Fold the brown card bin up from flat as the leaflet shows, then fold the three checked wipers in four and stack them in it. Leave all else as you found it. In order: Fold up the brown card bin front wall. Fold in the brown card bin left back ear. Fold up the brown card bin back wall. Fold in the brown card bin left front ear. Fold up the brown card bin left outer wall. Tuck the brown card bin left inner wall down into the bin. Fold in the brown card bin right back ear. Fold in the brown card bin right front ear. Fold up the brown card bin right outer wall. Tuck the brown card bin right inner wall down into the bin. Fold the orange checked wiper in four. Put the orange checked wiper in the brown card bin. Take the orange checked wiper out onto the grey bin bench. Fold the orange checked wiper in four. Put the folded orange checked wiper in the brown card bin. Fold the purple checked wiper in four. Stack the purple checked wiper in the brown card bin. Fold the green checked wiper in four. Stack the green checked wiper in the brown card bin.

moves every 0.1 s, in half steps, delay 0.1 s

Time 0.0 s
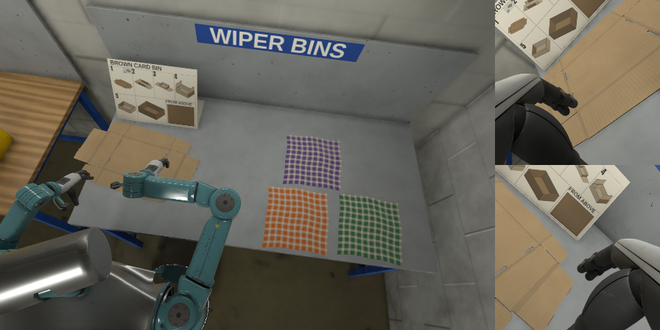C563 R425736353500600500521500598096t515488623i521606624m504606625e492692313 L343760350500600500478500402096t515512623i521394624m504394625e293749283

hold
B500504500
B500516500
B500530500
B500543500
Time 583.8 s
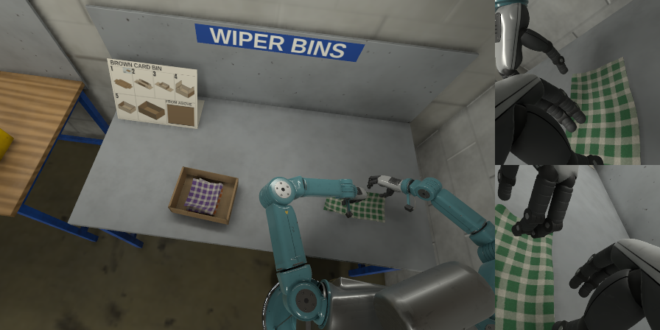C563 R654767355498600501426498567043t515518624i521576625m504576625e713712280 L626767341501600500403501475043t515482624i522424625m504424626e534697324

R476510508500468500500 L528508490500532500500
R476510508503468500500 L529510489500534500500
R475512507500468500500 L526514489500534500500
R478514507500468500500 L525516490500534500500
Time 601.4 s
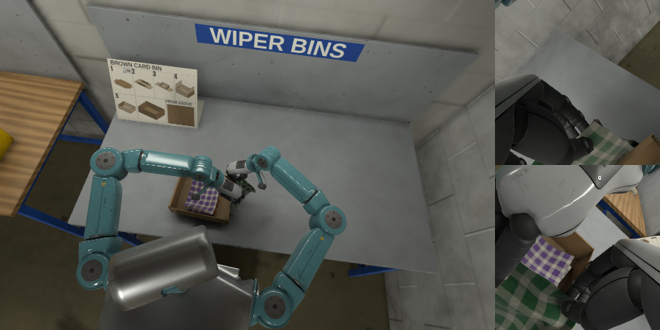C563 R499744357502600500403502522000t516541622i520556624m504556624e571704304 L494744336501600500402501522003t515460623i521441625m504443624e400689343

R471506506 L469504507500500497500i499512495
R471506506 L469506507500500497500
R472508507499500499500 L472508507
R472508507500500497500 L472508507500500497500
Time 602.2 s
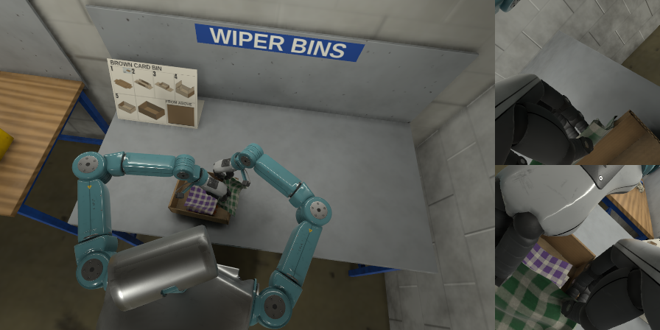C563 R487747360505600499403505522000t516541622i520556624m504556624e561704310 L482748338505600499402505522003t515460623i521441625m504443624e386693341

R472512507 L473512506500500497500
R472512507500500497500 L473514506
R473514506e476496511 L473514506499500499500
R473514506 L473514506500500497500
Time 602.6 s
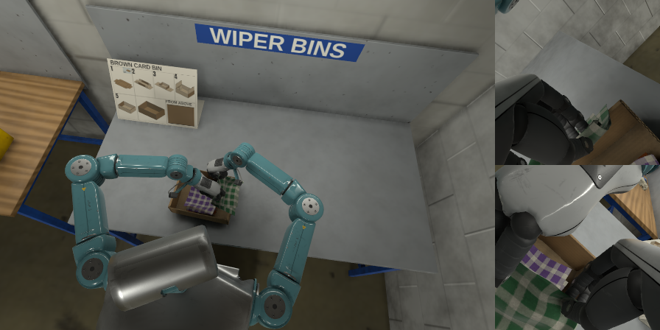C563 R481750361507600498403507522000t516541622i520556624m504556624e555704313 L476750340507600499403507522003t515460623i521441625m504442624e380696339

R473514506500500497500 L473514506500500497500
R475516504 L473516506499500499500
R476518505500500497500 L475518504499500499500
R476518505 L476518505500500497500
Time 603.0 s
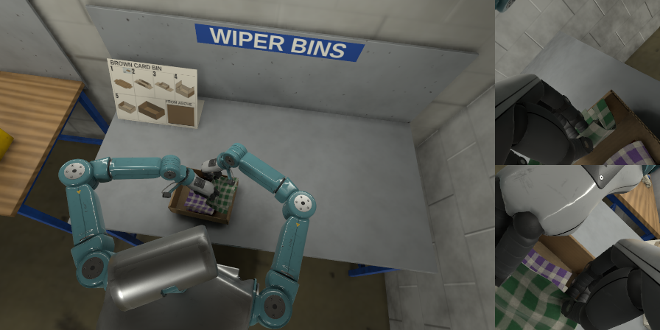C563 R476754363509600498403509522000t516541622i520556624m504555624e550705315 L470754341509600498403509521003t515460623i521441625m504442624e374699337

R476518505 L476518505500500497500
R476518505500500497500 L476518505
R476520505 L478518504500500497500
R478520504500500497500 L478520504
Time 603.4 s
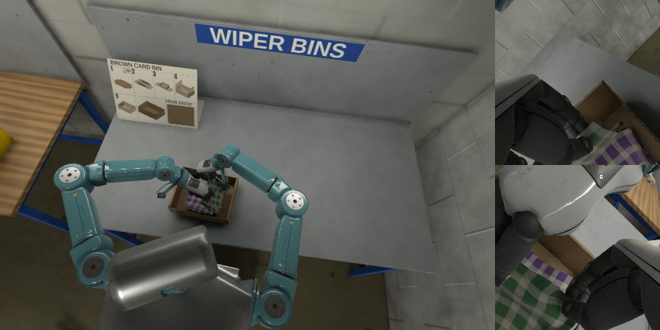C563 R470758364510599498403511521000t516541622i520556624m504556624e544707317 L465758342511599498403511521003t515460623i521441625m504442624e369702334

R478520504500500497500 L479520505499500499500
R479522505500500497500 L479522505497500497500
R479522505500500497500 L479522505500500497500
R478522504 L478522504500500497500e484506488
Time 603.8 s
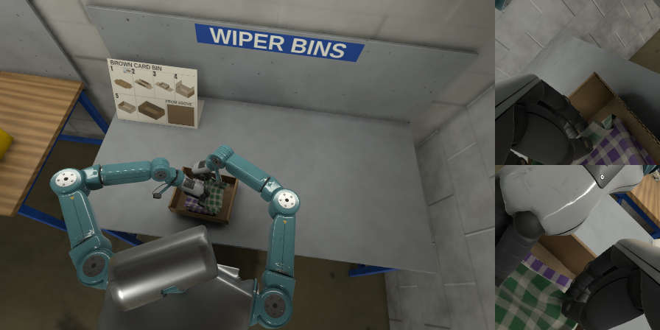C563 R466763365513599497403513521000t516541622i520556624m504556624e538709318 L461763343513599497403513521003t515460623i521441625m504442624e365705331

R478520504 L478520504
R479520505 L479520505
R479522505499500499500 L479522505
R479522505 L478522507
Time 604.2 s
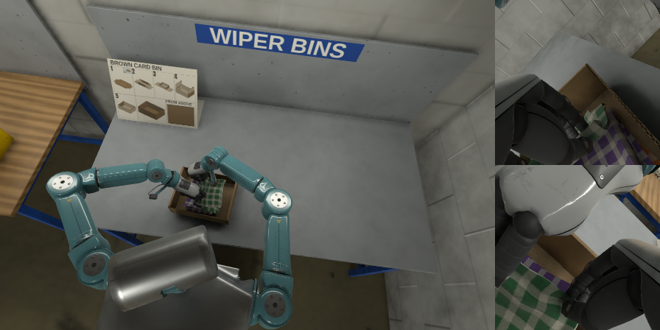C563 R461767366513599497403514521000t516541622i520556624m504556624e532711318 L456767344513599497403514521003t515460623i521441625m504442624e362707329

R478520504 L478520504
R478518504 L478518504
R479518505 L479518505
R482516505 L483516504
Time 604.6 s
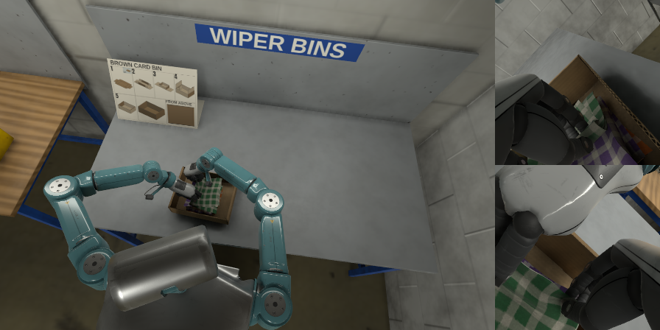C563 R456771367513599496403514521000t516541622i520556624m504556624e526714318 L451771345513599497403514521003t515460623i521441625m504442624e360709326

R486510504 L486510504
R493504502 L493504502
hold
hold
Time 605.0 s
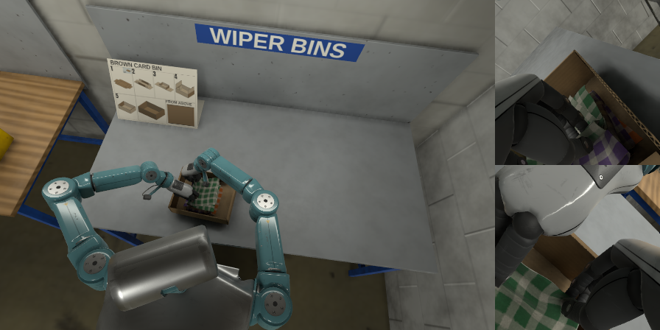C563 R454773367513599497403514521000t516541622i520556624m504556623e524714318 L450773345513599497403514521003t515460623i521441625m504442624e359710326

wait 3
R504494498 L503492500
R510484498501500501500 L507484498
R513474498503500503500e527482503 L512474495501500501500
R518468498502500504500 L517468496
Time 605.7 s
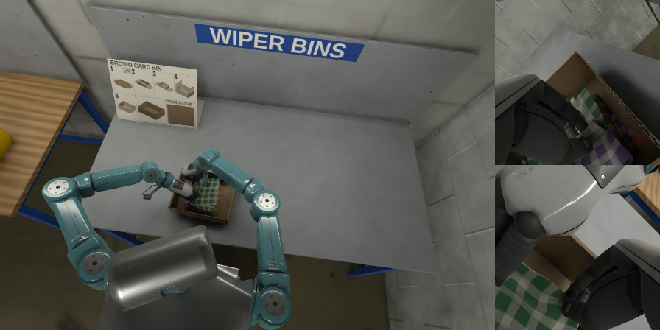C563 R456771367513599497403513521000t516541622i520556624m504555623e527712319 L451771345513599497403513521003t515460623i521441625m504442624e359708326

R520466496 L520466496500500503500
R522466496500500503500 L522466496502500504500
R524466495500500503500 L524468495502500504500e518476516
R524468495499500504500 L522468493500500503500e516474515
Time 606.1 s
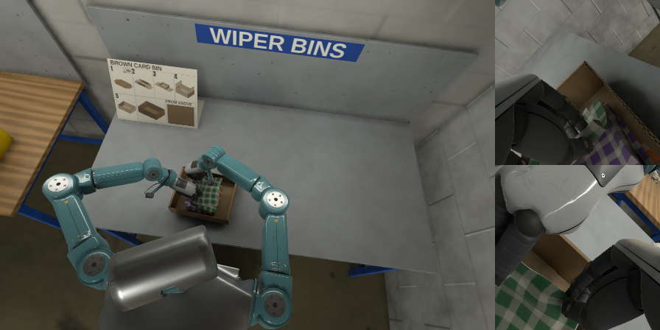C563 R460763366510599498403511521000t516541622i520556624m504556624e534709319 L455763344511599498403511521003t515460623i521441625m504442624e362704329

R524468495502500504500 L524468495500500503500
R524468495502500504500 L524468495500500503500
R527468494 L527468494500500503500
R527470494500500503500 L527470494500500503500
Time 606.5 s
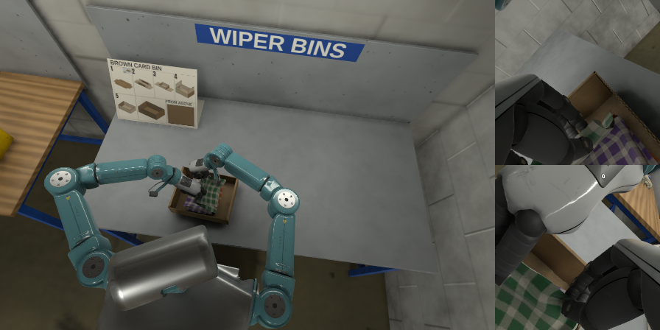C563 R465756365507600499403507522000t516541622i520556624m504556624e542707318 L460756343508600498403508521003t515460623i521441625m504442624e366700332

R527472494500500503500 L527472494500500503500
R529474494500500503500 L528472493500500503500
R531474493500500503500e532484491 L531474493500500503500
R531478493500500503500 L534476493502500504500
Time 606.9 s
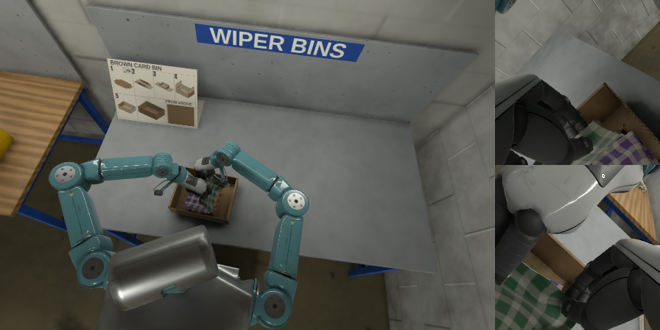C563 R471750364505600499403505522000t516541622i520556624m504556624e549704316 L466750342506600499403506522003t515460623i521441625m504442624e372696335

R534480493499500504500 L534478493502500504500
R536480492500500506500 L534480493502500504500
R536482492502500504500 L536484492502500504500
R536486492502500504500 L538488491502500504500
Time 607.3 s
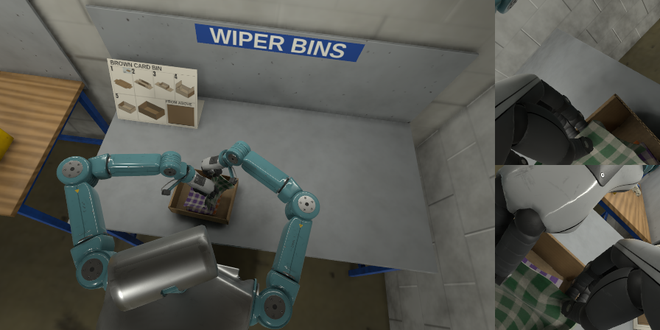C563 R478746362502600500402502522000t516541622i520556624m504556624e557704313 L473745340502600500402502522003t515460623i521441625m504442624e380692339

R538492491 L538490491500500503500e540482512
R538498491500500503500 L538494491500500503500
R539498492 L538498491
R539500492500500503500 L538500491
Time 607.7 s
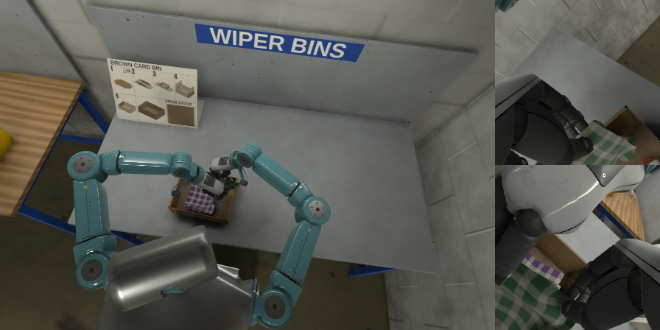C563 R486744360499600501402499522000t516541622i520556624m504556624e564704309 L482744338500600500402500522003t515460623i521441625m504442624e389689341

R539500492 L539500492501500501500
R539500492 L539498492500500503500
R541498491500500503500e529496480 L541498491500500503500
R539498490 L539500490
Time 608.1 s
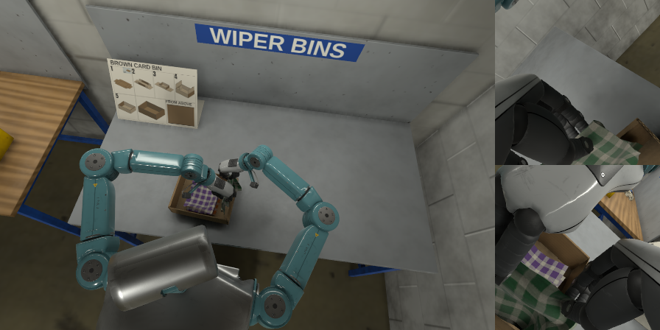C563 R495744358498600501402498522000t516541622i520556624m504556624e571705304 L490744337498600500402498522003t515460623i521442625m504442624e398688343

R538498491 L538500491
R539500492 L538498491i500512496e540488501
R539500492 L539498492e540492501
R538498491 L539498492e538496499
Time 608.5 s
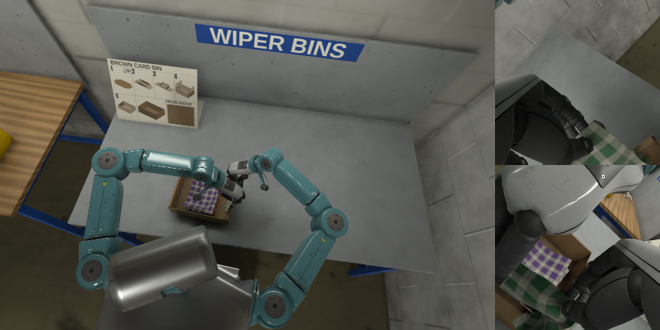C563 R504744356497600501402497522000t516541622i520556624m504556624e576706300 L498743335498600501402498522003t515460623i521442625m504442624e407687343

R538498491500500497500 L538498491500500497500m501505498
R538498491 L538496491t502483493
R538500491 L538498491
R539498492499500499500 L539498492500500497500
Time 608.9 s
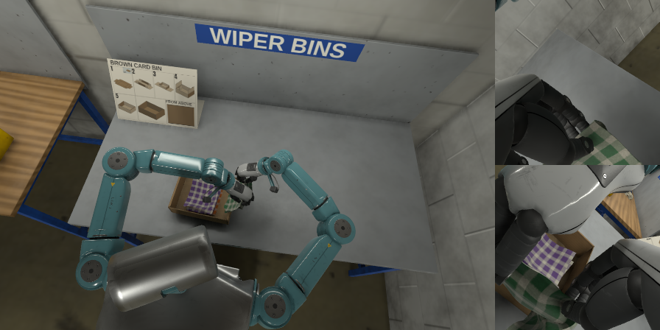C563 R512743354498600501402498522000t516541622i520556624m504556624e581705295 L507743333499600501402499522003t515460623i521442625m505443624e414687343

R539496492498500496500 L538498491
R536496492 L536496490
R529498494 L531496493
R522498496 L522498496499500499500
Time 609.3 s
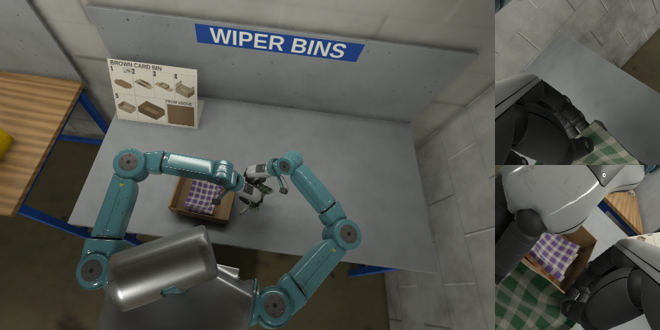C563 R520743352500600501402500522000t516541622i520556624m504556624e584705291 L515742331500600500402500522003t515460623i521442625m505443624e422688342

R513498498 L510500498
R503500500
hold
hold
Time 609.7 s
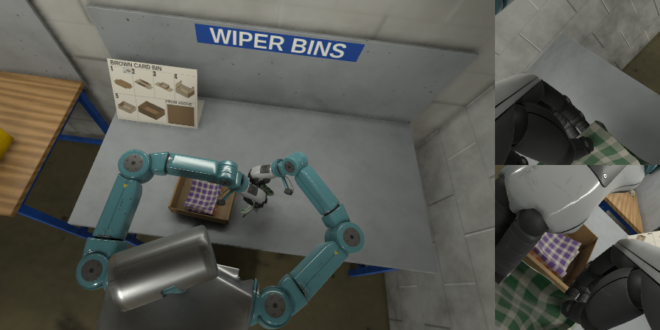C563 R522742352500600500402500522000t516541622i520556624m504556624e584705291 L517742330500600500402500522003t515460623i521442625m505443624e423688342

hold
hold
hold
hold
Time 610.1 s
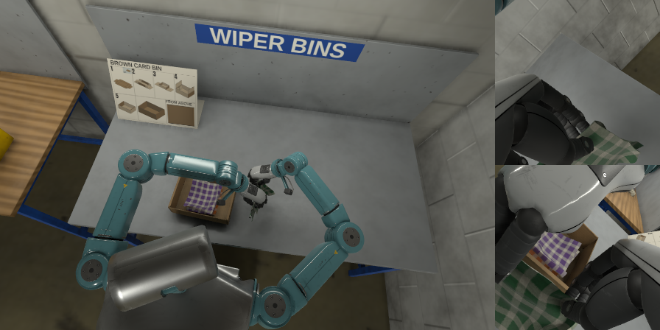C563 R522743352500600500402500522000t516541622i520556624m504556624e584705291 L517742330500600500402500522003t515460623i521442625m505443624e423688342

hold
hold
hold
hold
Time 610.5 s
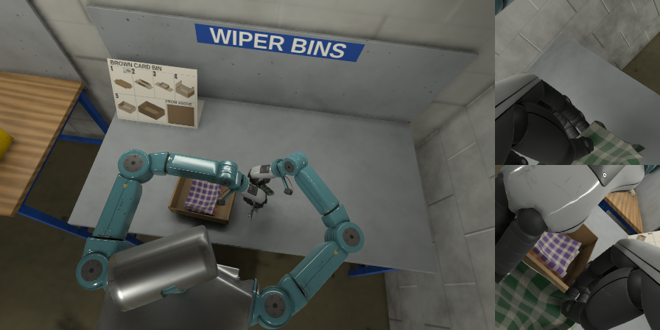C563 R522743352500600500402500522000t516541622i520556624m504556624e584705291 L517742330500600500402500522003t515460623i521442625m505443624e423688342

hold
hold
hold
hold
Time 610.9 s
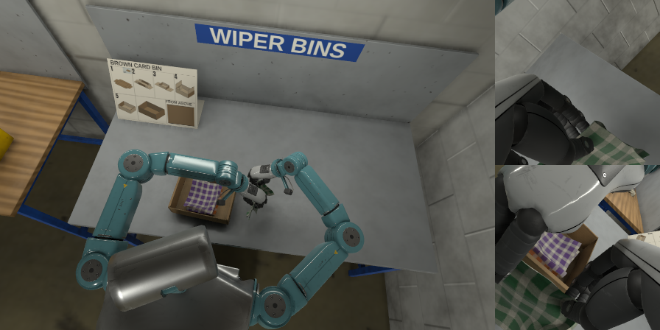C563 R522743352500600500402500522000t516541622i520556624m504556624e584705291 L517742330500600500402500522003t515460623i521442625m505443624e423688342

hold
hold
hold
hold
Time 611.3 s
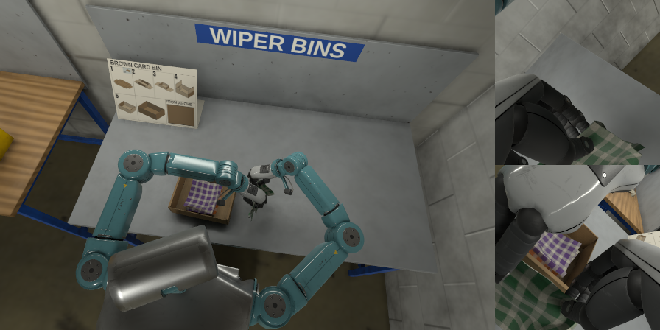C563 R522743352500600500402500522000t516541622i520556624m504556624e584705291 L517742330500600500402500522003t515460623i521442625m505443624e423688342

hold
hold
hold
hold
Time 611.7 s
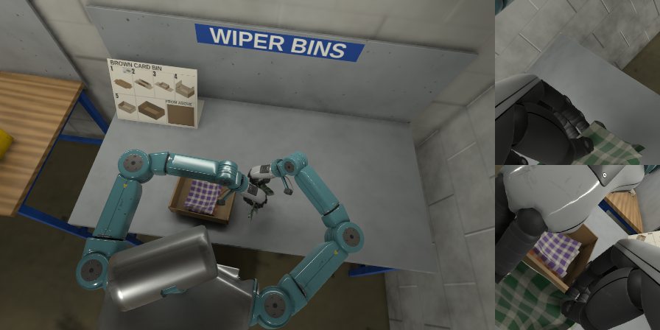C563 R522743352500600500402500522000t516541622i520556624m504556624e584705291 L517742330500600500402500522003t515460623i521442625m505443624e423688342

hold
hold
hold
hold
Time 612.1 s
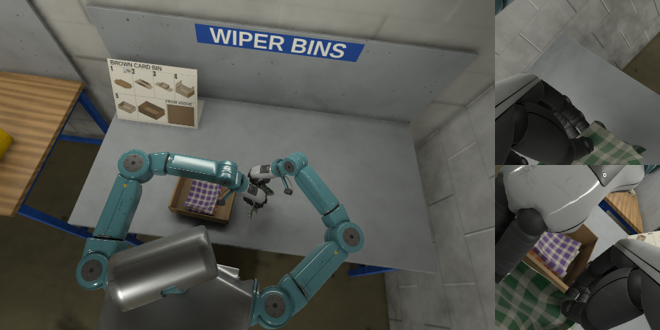C563 R522743352500600500402500522000t516541622i520556624m504556624e584705291 L517742330500600500402500522003t515460623i521442625m505443624e423688342

R494502500500494500500 L500502500500496500500
R487506502500490500500 L500506500500490500500
R482510505500484500500 L497508503500484500500e497480497
R478512504500480500500 L494512503500482500500
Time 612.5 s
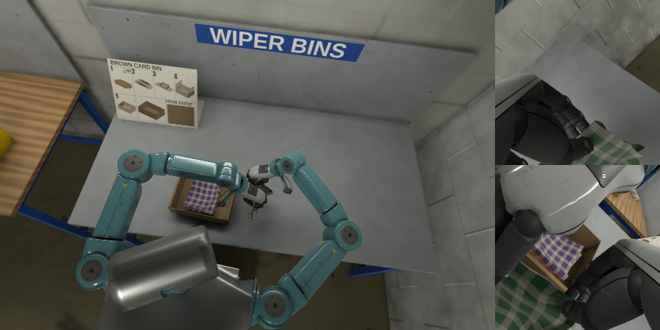C563 R520744353500600500401500515000t516541622i520556624m504556624e582706293 L517743331500600500401500515003t515460623i521442625m505443624e422686342

R475512504499478499500 L493512502500480500500
R473512506499478499500 L492510503500478500500
R473510506500478500500e476500524 L489510506500478500500
R472508504500480500500 L488508505500480500500
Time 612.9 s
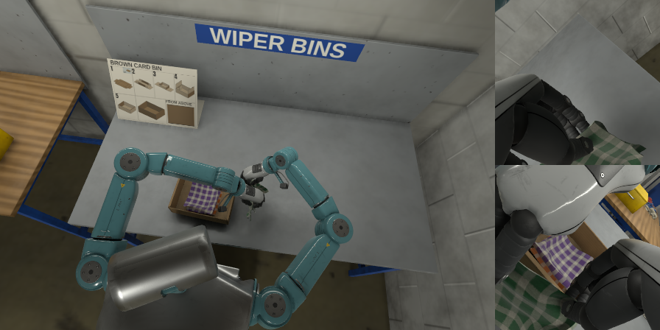C563 R514746354500600500400500498000t516541622i520556624m504556624e577707299 L515746331500600500400500499003t514460623i522442625m505443624e421682341

R472506504500484500500 L486508504500482500500m500506498
R471504506500486500500 L486506504500486500500
R471504506500490500500 L483504504500490500500
R471504506500492500500 L478504507500490500500i499512495
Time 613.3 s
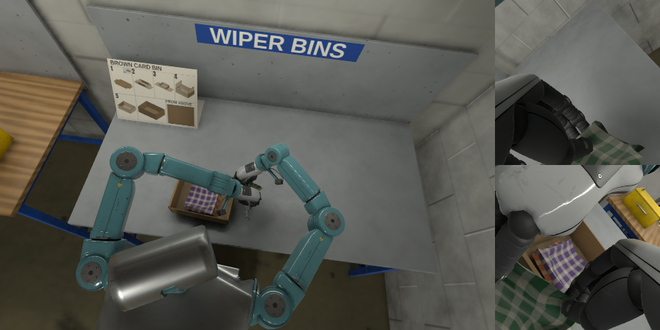C563 R508747355500600499401500488000t516541622i520556624m504555623e571707304 L512747332500600500401500488003t514460623i522442625m505443625e418680341

R471504506500492500500 L472504507501492501500
R471504506500494500500 L471504506501492501500e479490500
R469504504500494500500 L469504507500492500500e470490500
R471502506501494501500 L468504509500492500500
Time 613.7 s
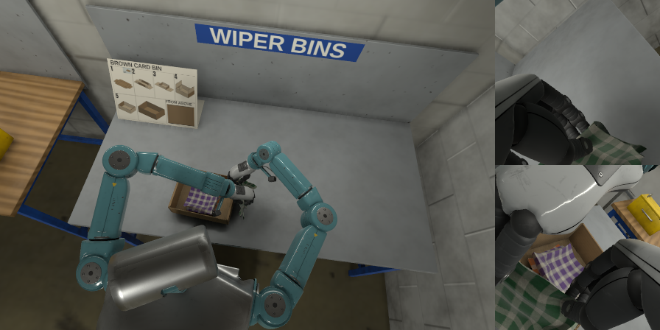C563 R502748356500600499402500482000t516541622i520556624m504555623e566708307 L506748334500600501402500482003t514460623i522442625m505443625e413679341

R469500507503494500500 L468502509500492500500
R468502506500494500500 L469502507499492501500
R469502507500494500500 L469502507
R469502507500494500500 L471502509500498500500
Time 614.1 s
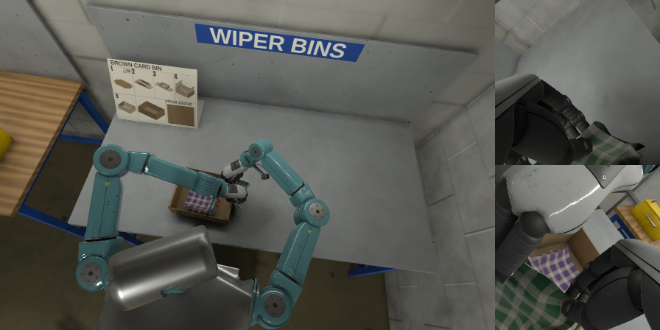C563 R495749357500600500403500478000t516541622i520556624m504555623e560708311 L499749336500600500403500477003t513460623i522442625m505443625e406679342

R468502506e474492514 L472500507
R465502506501500499500 L471500506501500499500
R466500507 L471502506
R468500506501500499500 L471502506
